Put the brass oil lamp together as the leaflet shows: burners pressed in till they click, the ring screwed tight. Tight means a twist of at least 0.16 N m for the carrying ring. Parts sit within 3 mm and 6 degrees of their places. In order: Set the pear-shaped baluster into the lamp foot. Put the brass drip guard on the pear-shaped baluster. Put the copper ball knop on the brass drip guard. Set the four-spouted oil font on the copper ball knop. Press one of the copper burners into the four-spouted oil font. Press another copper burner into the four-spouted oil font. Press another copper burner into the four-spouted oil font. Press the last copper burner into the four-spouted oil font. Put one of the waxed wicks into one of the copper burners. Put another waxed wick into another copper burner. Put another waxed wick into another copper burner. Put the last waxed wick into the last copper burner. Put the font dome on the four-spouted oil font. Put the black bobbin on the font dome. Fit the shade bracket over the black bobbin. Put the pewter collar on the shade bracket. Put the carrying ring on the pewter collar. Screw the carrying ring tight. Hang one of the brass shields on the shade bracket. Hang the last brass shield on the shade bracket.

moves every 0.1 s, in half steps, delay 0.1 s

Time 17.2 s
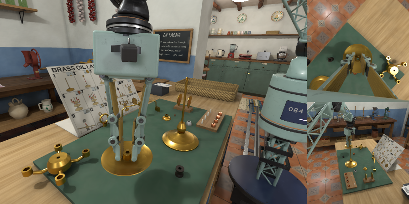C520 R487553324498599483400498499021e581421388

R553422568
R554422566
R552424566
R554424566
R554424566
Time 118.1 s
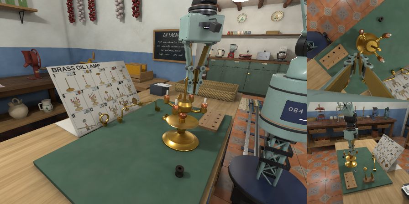C520 R537536389500600500402500480006e613366419

hold
R500500500500500500514
R500500500500500500511
hold
hold
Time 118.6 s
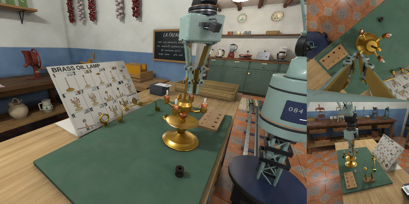C520 R537536389500600500402500480017e613366419

hold
hold
hold
hold
hold
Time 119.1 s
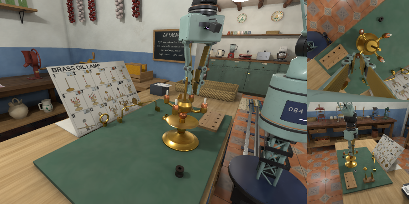C520 R537536389500600500402500480017e613366419

R500488500
R497474504500500500503
R485460522
R472464545500500500508
R459496565
R451534576500500500505
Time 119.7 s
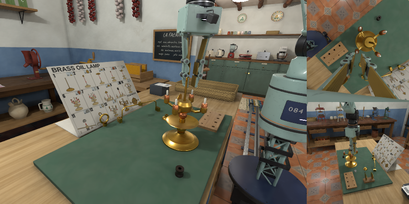C520 R533529394500600500402500479025e615363423

R447560579
R451566578500500500504
R456572571
R459582561
R474596541
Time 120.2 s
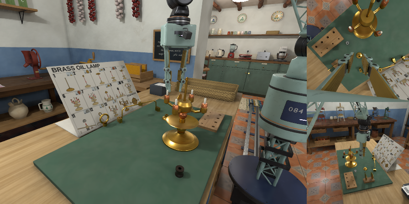C520 R521542414501600499402501479034e600373433

R489600521
R497592508
R500572502
R502544500
R502526498
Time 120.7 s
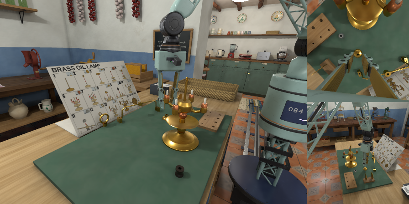C520 R517564420501600499402501480034e586387434

hold
R498504500
hold
R500500500
R500502500
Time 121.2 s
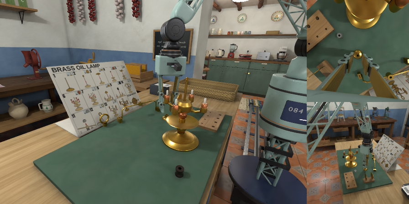C520 R517569420500600500402500479034e585389433

R500512500
R500524500
R502530500
R502528500
R500518500
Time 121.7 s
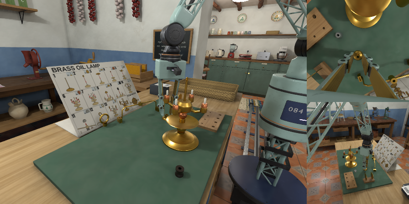C520 R517574420500600500402500479034e583392433

hold
hold
R500498500500500500476
R500500500
hold
hold
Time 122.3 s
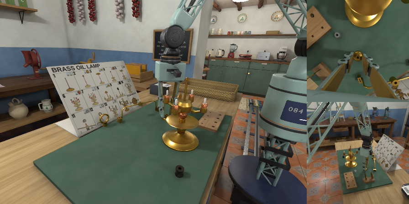C520 R517575420500600500402500479033e582393433

hold
hold
hold
R500500500500500500493
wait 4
R500488500
R500472500
R501444496
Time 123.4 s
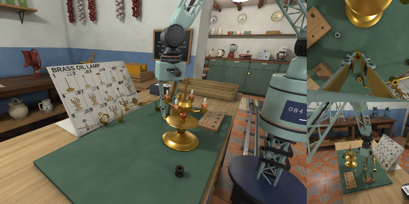C520 R517574420500600500402500479016e583393433

R501422492
R504404484
R503398476
R507400465
R510404455
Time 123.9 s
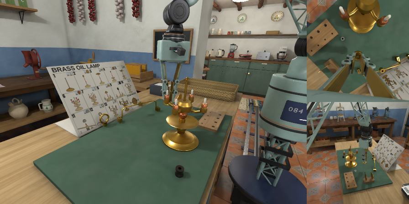C520 R518551416499600500402499480016e594380433

R512410445
R513414437
R513418431
R516422428
R516424426
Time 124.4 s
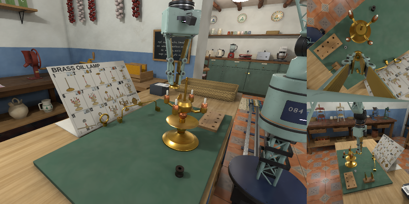C520 R521528400499600500402499480016e607368427

R516426426
R516424426
R514430427
R513452431
R512482443
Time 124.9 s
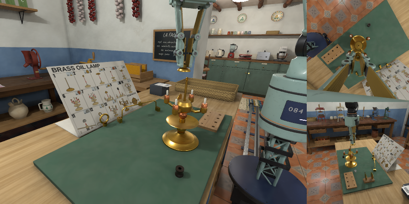C520 R526508381499600501402499480016e618362420

R507512467
R502526488
R500524500
R500514500
R500504500
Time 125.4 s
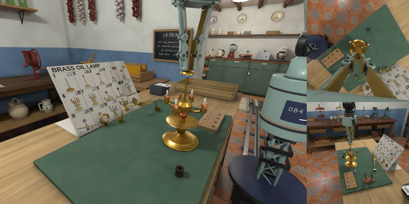C520 R527511375501600500402501479016e618364416

R500502500
hold
hold
R500506500
R502510500
R500514500
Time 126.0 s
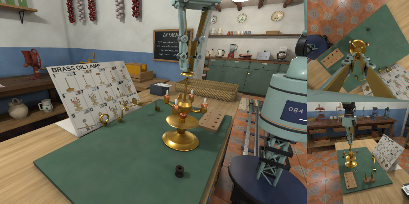C520 R527512375500600500402500479016e617364416

R500514500
R500516500
R500518500
R500532500
R500550500
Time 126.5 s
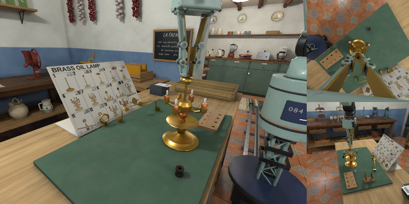C520 R527517375500600500402500479016e616365415

R500564500
R500566500
R500554500
R500536500
R500520500
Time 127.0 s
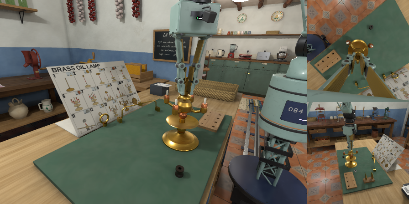C520 R527532375501600500402501479016e609371412

R500514500
R502506500
R500502500
hold
hold
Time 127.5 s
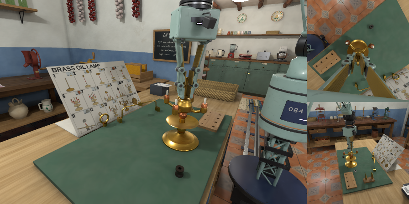C520 R527535375500600500402500479016e608373412

R500500500500500500515
R500500500500500500510
hold
hold
hold
hold
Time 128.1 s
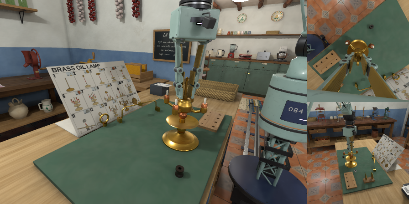C520 R527535375500600500402500479027e608373412

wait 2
R500488498
R501474494
R506460473
R510460445500500500503
R509476417502500500503
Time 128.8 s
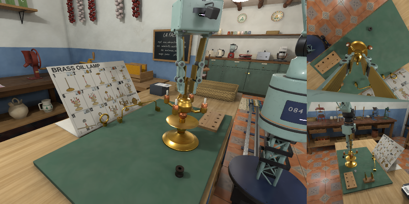C520 R528529371500600499402500480027e610371411

R503498404502500500504
R489526402
R476546408498500500504
R469562415
R466570423498500500503
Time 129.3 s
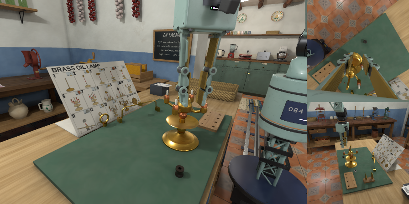C520 R526533347500600501402501480036e609378397

R471580435
R475592448
R484600468
R492602485
R497588495
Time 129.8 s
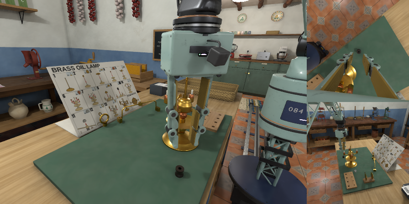C520 R520555333502600502402502480039e598398384

R498568500
R500542502
R502524502
hold
R500504500498500502500
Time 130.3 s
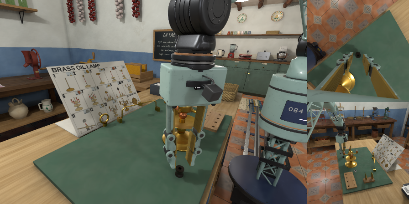C520 R520569333501600501402501480039e593407381

hold
hold
R500510500
R500522500
R500534500
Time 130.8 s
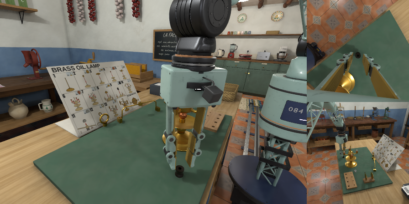C520 R520570333500600500402500480039e593407381

R500536500
R498530500
R498524500
R500514500
hold
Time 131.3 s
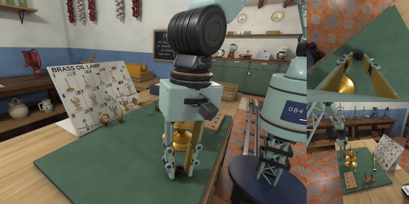C520 R519578333500600500402500480039e591412380

hold
R500498500500500500475
R500500500
hold
hold
hold
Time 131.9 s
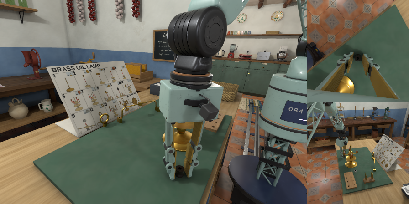C520 R519578333500600500402500480030e591412380

hold
hold
R500500500500500500492
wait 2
R500488500
R500474500
R500446500
R500428500
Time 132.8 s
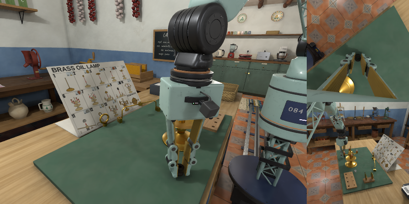C520 R519575333500600500402500480022e592410380

R500408502
R501400504
R503396510
R503398521
R506404533
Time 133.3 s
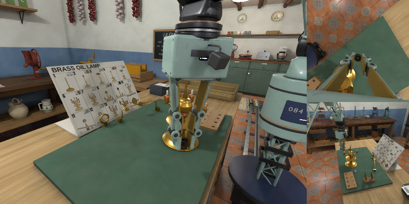C520 R520552334499600499402499480022e599396386

R508410545
R510416560
R511424568
R514432577
R515440585
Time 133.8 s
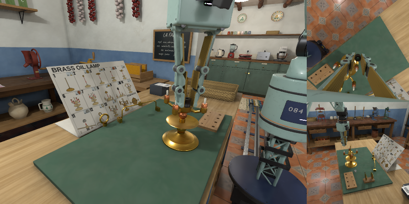C520 R522528347499600499402499480022e608379398

R516444589
R516446589
R515452583
R512464572
R508490545
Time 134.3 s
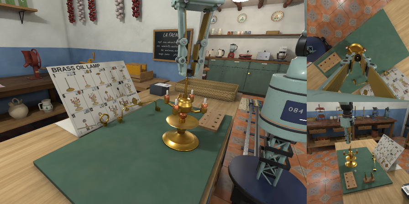C520 R526513369499600498402499480022e616365413

R501514520
R499524504
R500516500
R500506500
R500502500
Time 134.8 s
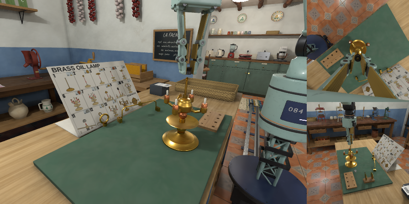C520 R527514375501600500402501480022e616365415

hold
hold
R500506500
R500512500
R500516500
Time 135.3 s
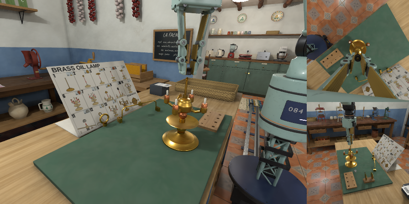C520 R527515375500600500402500480022e616365415

R500514500
R500516500
R500522500
R500540500
R500554500
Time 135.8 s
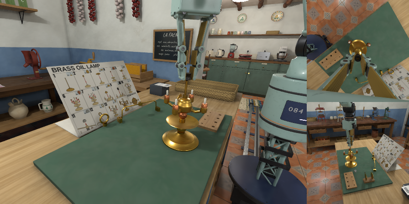C520 R527520375501600500402501480022e614367414

R500554500
R500540500500500502500
R502524500
R500518500
hold
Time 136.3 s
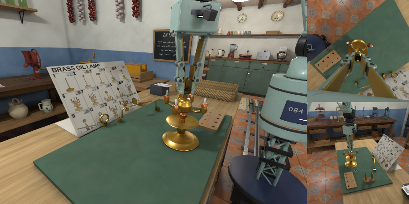C520 R527531375500600500402500480022e610371412

hold
hold
hold
R500500500500500500514
R500500500500500500511
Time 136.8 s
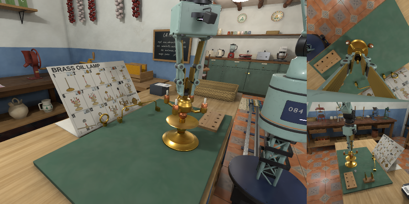C520 R527532375500600500402500480022e609371412

hold
hold
hold
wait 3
R500488500
R499470504
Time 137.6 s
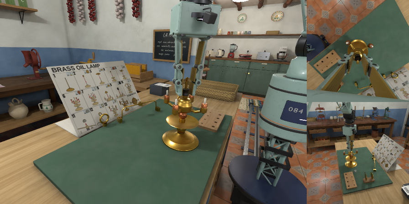C520 R527532375500600500402500480033e609371412

R498444516
R494430531
R484440560500504498500
R472468585500512498500
R453506590500526498500
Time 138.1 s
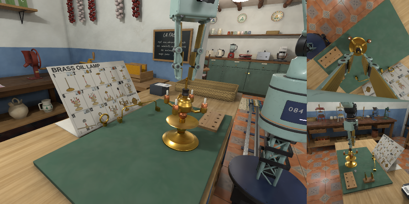C520 R525519382499600500402499481033e614365418

R442532585500540498500
R433552576502548500500
R430558569502552500503
R431560561502554502500
R429564561504556503500
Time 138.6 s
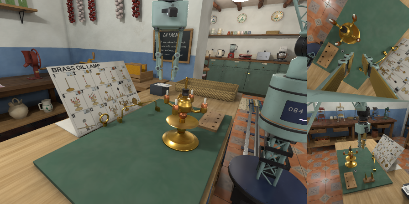C520 R510526403501600499401501516033e602373429

R431564559504556503500
R429564559501556504500
R429566559501556504500
R434562556501554504500
R448558541501540504500
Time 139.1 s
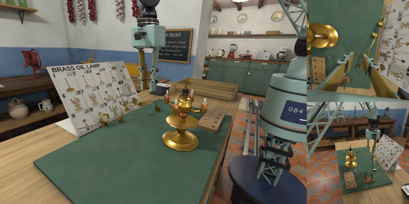C520 R492543419502600499422502563036e584390436

R466552528501526506500
R484538512503512506500
R495524503
R500510498
hold
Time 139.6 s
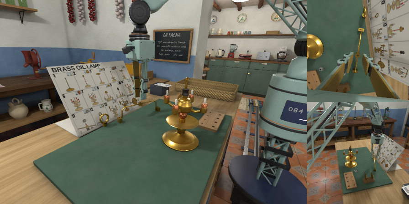C520 R484555425501600500438501578036e576400439

hold
hold
R500502500
hold
R500502500
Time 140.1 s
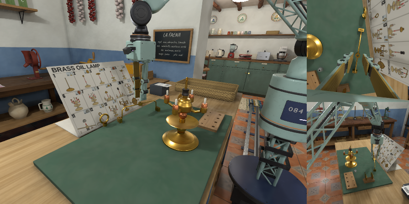C520 R484555425500600500438500578036e577399438

hold
hold
R500510500
R500518500
R500528500
R502530500500502500500
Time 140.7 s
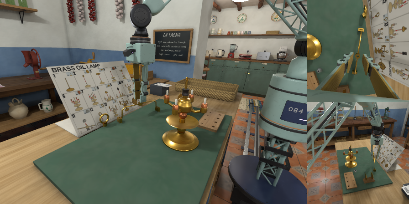C520 R484558425500600500438500578036e576400438

R502530500
R500524500
R500512500
hold
hold
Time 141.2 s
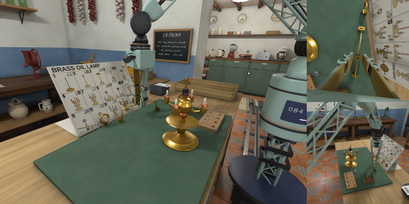C520 R484564425500600500438500579036e574404438

R500500500500500500477
hold
hold
hold
hold
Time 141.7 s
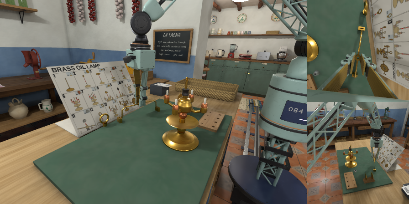C520 R484564425500600501438500579020e574404438

hold
R500498500498500500492
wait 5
R500496500
hold
hold
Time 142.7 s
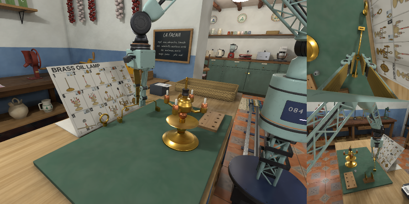C520 R484564425500600500438500579020e574404438

hold
R500488498
R500470498
R505444495
R510424489500498500500
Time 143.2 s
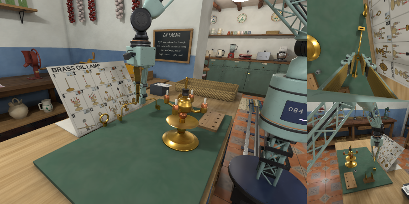C520 R484559425500600500438500579020e575402438

R519412476502494498500
R531410464502492498500
R544422447500490498500
R553432439500490498500
R558444431500488498500
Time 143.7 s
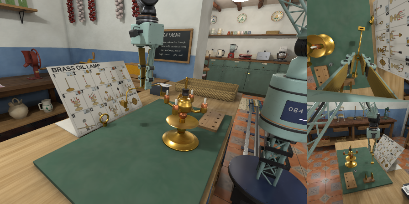C520 R492538416499600500433499574020e586387435

R562448428501486496500
R562450428499486496500
R560450428499488496500
R560450430499488496500
R560450428498486498500
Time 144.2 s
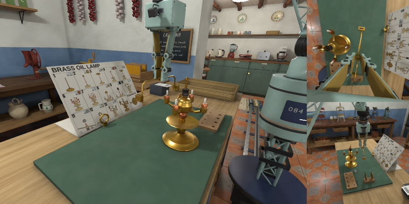C520 R508524397499600501425499566020e601374426

R562450428498486498500
R562452428498488498500
R558456433501488496500
R551466440499488496500
R532490460
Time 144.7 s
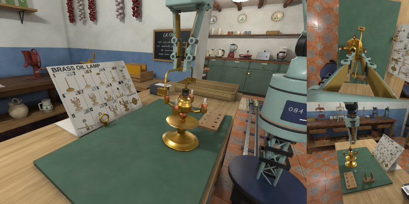C520 R524512379499600501418498557020e615364418

R515514482498498498500
R503522496
R500514500
hold
hold
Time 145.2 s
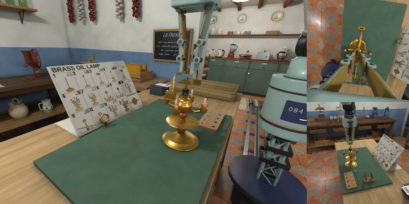C520 R527514375500600500417500555020e617364415

R500500500
hold
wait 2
R500504500500498500500
R500510500500496500500
R500512500
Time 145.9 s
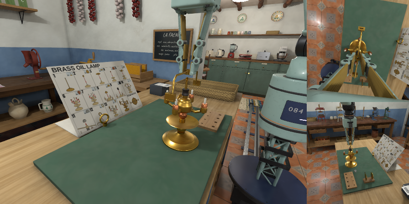C520 R527515375500600500416500555020e616364415

R500510500
R500510500
R500514500
R500522500
R500530500
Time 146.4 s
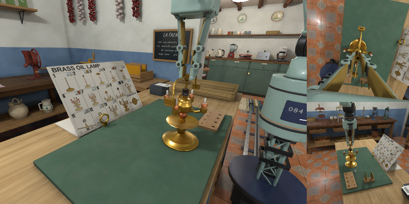C520 R527519375500600500416500554020e615366415

R500532500
R502528500
R500518500
R500512500
hold
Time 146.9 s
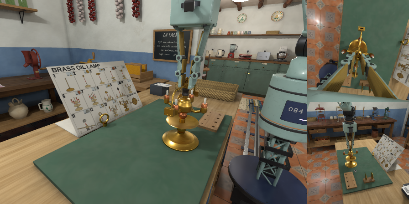C520 R527526375500600500416500554020e612369413

hold
R500498500
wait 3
R500500500500500500514
R500500500500500500510
hold
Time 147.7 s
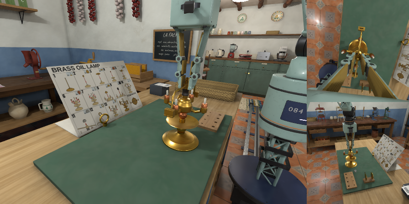C520 R527527375500600500416500554020e612369413

hold
hold
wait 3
R500488500
R500472500
R501446504500496500500
